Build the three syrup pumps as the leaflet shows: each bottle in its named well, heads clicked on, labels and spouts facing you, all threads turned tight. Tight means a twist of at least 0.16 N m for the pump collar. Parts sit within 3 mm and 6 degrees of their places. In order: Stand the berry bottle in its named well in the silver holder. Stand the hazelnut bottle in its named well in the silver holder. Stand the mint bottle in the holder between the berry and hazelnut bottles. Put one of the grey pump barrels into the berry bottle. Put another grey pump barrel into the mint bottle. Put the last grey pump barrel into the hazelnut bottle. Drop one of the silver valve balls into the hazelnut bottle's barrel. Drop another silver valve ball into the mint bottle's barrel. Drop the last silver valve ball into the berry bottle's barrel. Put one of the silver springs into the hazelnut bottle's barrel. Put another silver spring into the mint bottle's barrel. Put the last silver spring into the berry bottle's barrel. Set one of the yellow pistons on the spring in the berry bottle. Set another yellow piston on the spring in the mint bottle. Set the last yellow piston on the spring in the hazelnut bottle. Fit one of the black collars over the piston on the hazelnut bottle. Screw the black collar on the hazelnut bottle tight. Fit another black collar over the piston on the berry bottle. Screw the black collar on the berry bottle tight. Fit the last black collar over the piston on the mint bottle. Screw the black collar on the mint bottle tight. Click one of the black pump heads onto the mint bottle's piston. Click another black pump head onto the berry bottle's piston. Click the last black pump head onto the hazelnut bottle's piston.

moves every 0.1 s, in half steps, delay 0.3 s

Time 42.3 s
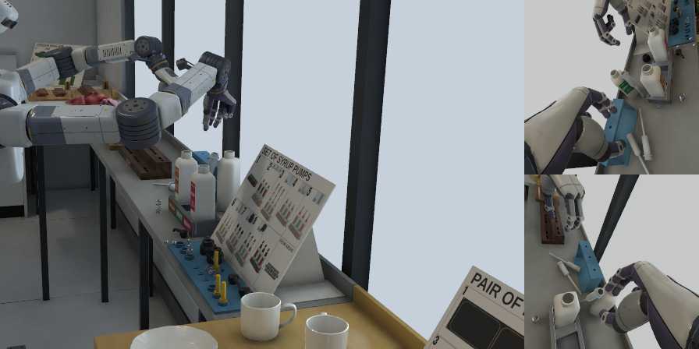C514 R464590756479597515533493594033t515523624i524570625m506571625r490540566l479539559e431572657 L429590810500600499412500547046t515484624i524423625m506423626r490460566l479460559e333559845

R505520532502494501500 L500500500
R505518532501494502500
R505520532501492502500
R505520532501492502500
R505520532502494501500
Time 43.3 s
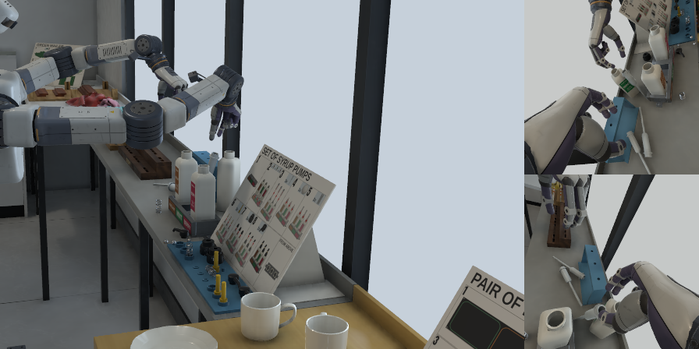C514 R467599771475596514522492597035t515522624i524571625m507572625r490540566l479539560e430576676 L429590810499600500412499547046t515484624i524423625m506423626r490460566l479460559e332559845

hold
R501512498e502502491
R503526495502500499500e502512487
R503540495e501520483
R503548495504500499500
R503548497
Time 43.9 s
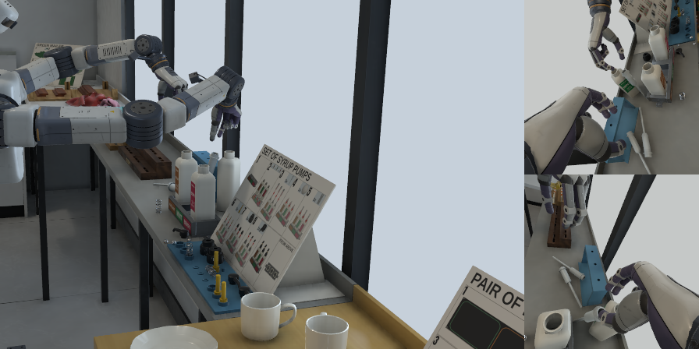C514 R467601772475596514521492597035t515522624i524571625m507572625r490540566l479539560e430576678 L429590810499600500412500547046t515484624i524423625m506423626r490460566l479460559e332559845

R501544498
R500532500
R500524500
R500512500
hold
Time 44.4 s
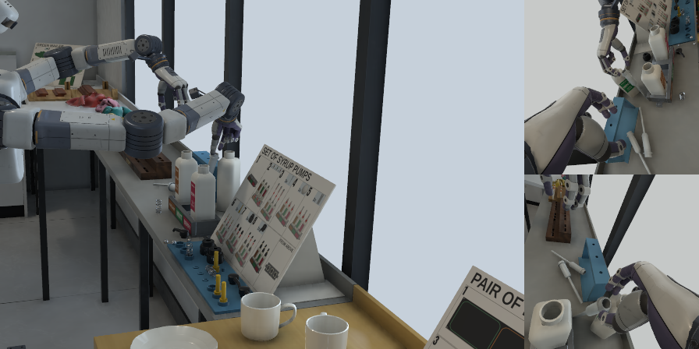C514 R468611772475596516521489597035t515522624i524571625m507572625r490540566l479539560e430583675 L429590810499600500412499547046t515484624i524423625m506423626r490460566l479460559e332559845

hold
Rt500507500i500494500m500495500
Rt500512500i500488500m500489500
Rt500508500i500492500m500492500
Rt500505498i500498499m499498499r500500499
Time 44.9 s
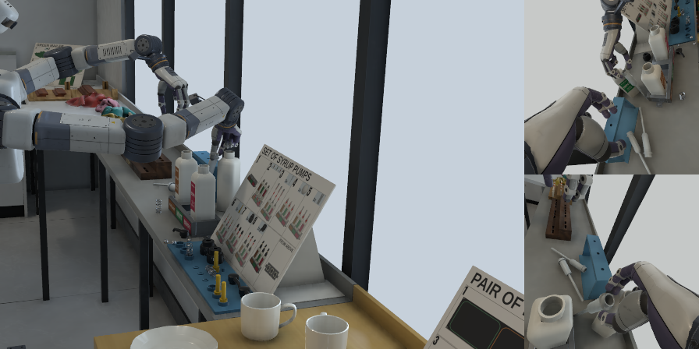C514 R468614772475596516521489597034t515522624i524571625m507571625r490540566l479539560e430584675 L429590810499600500412500547046t515484624i524423625m506423626r490460566l479460559e332559845

Rt501507498i499499499m499499499r500500497l500500498
Rt501510498i499496499m500496499
Rt500509498i499495499m500494498r500500497l500500497
Rt500509498i499494499m500493498r500500497
Rt501511497i499494498m500492497r500500497l500500498
